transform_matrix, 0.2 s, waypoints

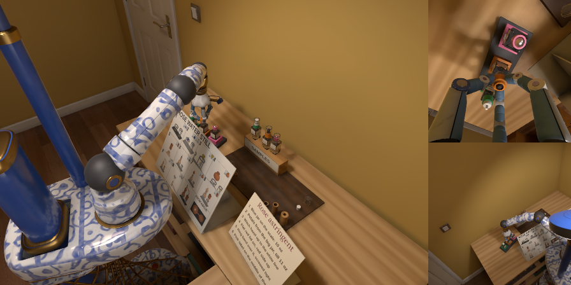R 457 443 116, 0 -1 -100, -90 -43 0, 21, tips 0 -18 146, 16 9 146, -16 9 146. Base. Camera 217 -645 978, 19 71 -68, 96 -29 -4
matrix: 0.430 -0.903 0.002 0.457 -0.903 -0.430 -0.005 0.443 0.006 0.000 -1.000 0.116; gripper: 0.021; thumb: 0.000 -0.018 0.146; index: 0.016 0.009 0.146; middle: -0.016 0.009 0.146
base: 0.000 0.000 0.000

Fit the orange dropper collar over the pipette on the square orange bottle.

matrix: 0.429 -0.903 0.004 0.457 -0.903 -0.429 -0.004 0.443 0.005 -0.002 -1.000 0.104; gripper: 0.006; thumb: 0.000 -0.008 0.141; index: 0.004 0.002 0.139; middle: -0.005 0.002 0.140
